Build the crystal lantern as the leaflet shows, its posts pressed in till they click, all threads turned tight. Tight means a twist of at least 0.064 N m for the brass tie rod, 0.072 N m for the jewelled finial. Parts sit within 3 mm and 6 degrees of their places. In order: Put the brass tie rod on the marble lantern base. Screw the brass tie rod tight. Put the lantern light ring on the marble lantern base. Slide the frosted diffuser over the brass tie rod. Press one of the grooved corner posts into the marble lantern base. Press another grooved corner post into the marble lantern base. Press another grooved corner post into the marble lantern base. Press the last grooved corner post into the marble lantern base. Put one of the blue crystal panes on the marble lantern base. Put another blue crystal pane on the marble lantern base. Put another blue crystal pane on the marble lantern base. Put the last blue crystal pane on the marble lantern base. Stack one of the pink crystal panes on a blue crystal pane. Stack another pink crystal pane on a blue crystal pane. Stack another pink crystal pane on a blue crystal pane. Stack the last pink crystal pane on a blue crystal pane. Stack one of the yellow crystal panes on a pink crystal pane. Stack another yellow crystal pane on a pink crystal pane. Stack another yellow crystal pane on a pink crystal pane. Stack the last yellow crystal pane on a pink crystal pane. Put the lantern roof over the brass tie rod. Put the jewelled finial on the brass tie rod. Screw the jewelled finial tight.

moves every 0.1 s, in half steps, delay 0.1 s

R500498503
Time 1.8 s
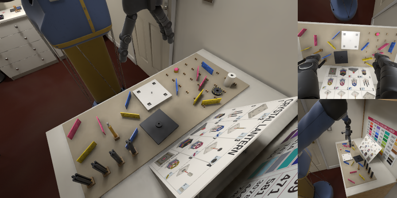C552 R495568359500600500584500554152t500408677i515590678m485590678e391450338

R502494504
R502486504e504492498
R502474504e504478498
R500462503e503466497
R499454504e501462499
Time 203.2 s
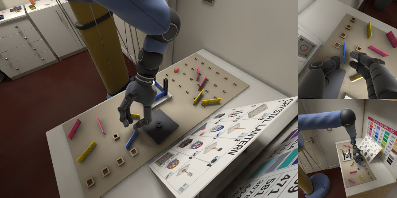C552 R476625316466585459416493553013t500482676i515517678m485517678e431474339

R500520496496496499500e487534495
R499512502e489532496
R497508503e483528495
Re491520496
R501498503
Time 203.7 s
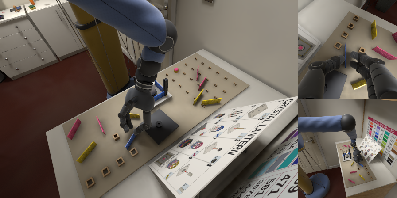C552 R475630314468584457415494552013t500482676i515517678m485517678e427482338

hold
hold
hold
hold
R498506499
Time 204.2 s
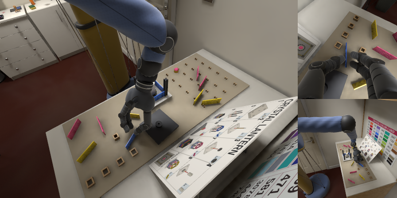C552 R475630314468584457414494551013t500482676i515517678m485517678e427483338

R499518497500502500500
R499530497
R500534500
R501528503
R499518502
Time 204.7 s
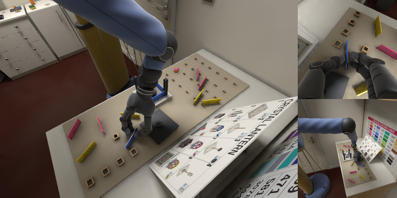C552 R475638313467584457415494552013t500482676i515517678m485517678e429487338

hold
R499498504
Rt500503500i500496500m500495500
Rt500504500
Ri500496500m500494499
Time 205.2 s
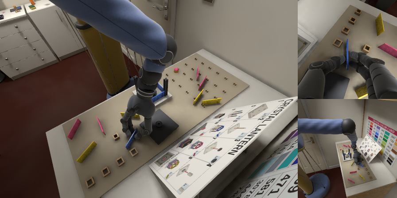C552 R475639313468584457415494552009t500483676i515515678m485515678e429489338

Rt500504500i500495500m500494499
Rt500504500m500495500
Rt500504500i500495500m500496500
Rt500501500i500499500m500500499
Rt500508496i500493497m500494497
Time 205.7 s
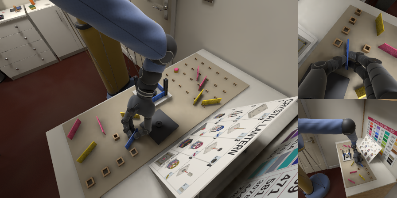C552 R475639313468584457415494552000t500487677i515511679m485509678e429489338

Rt500517491i500487493m500487493
Rt500522488i500483492m500482492
Ri500484492
hold
Rm500483492
